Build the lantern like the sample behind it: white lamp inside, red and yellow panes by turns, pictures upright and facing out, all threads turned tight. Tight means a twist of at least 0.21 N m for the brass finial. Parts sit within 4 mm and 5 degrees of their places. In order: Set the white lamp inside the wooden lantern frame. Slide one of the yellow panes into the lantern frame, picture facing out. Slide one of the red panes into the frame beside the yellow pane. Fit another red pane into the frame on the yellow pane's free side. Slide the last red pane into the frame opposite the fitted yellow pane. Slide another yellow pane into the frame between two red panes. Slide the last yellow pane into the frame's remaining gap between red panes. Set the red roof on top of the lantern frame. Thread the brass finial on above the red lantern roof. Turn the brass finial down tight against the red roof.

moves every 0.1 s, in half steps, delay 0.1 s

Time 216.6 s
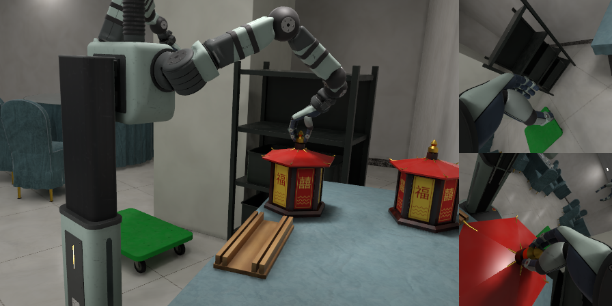C513 R560561581499600500418499557021t512521604i517554605m503554605r490549602e535472543 L448512686500600500432500427051t513493604i518429605m503429605r489429602e420439607

R496500502500608500500t503519495i500489497
R498500500500608500500t503521494
R498500500500610500500
R496500502500610502500i499489496
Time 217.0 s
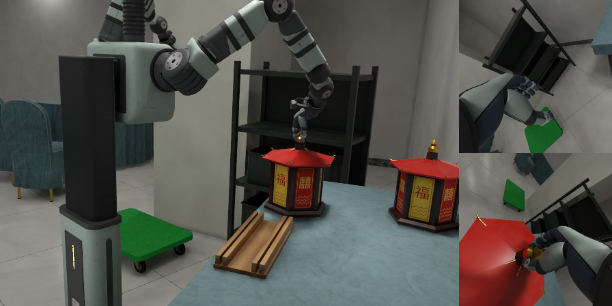C513 R560561582499600500487500599021t512521604i518554605m503554605r490549602e528461532 L448512686500600500432500427051t513493604i518429605m503429605r489429602e420439607

R496500502500608502500t503520494i499488496m501493497
R496502500500606500500
R496502500500600500500e467474568
R496502500500592502500
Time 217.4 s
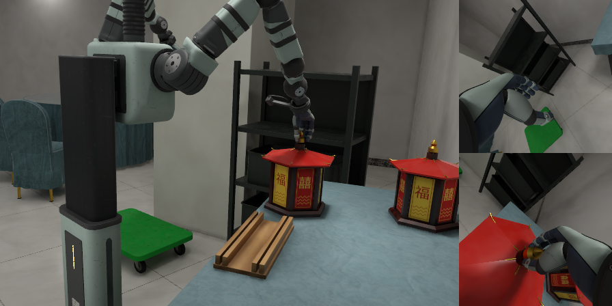C513 R560561582499600501564500577020t511521604i518554605m503555605r490549602e520453535 L448512686500600500432500427051t513493604i518429605m503429605r489429602e420439607

R494504501500590502500
R494504501498588502500
R494504501498590502500
R494506501498600502500t505519494
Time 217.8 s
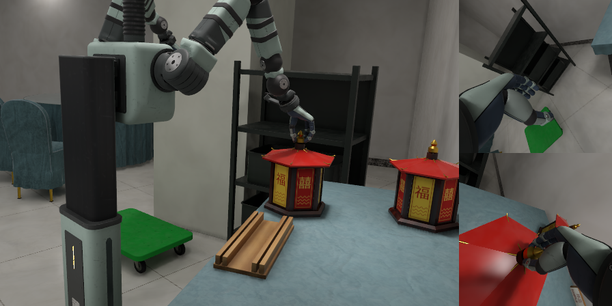C513 R561560582500600501598500520020t511522604i518554606m503555605r490549602e511450556 L448512687500600500432500427051t513493604i518429605m503429605r489429602e420439607

R494506501498608502500
R494506501498608502500
R494506501498608502500
R494506501500608504500
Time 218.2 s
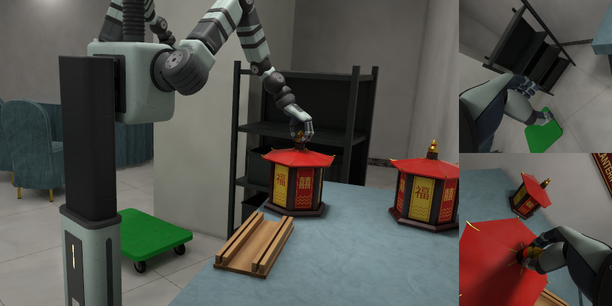C513 R561560581501600501584499445020t513522604i518555606m504555605r490549602e505455574 L448512687500600500432500427051t513493604i518429605m503429605r489429602e420439607

R494504503500608504500
R496504502500610504500
R496504502500610502500
R494504503500608502500
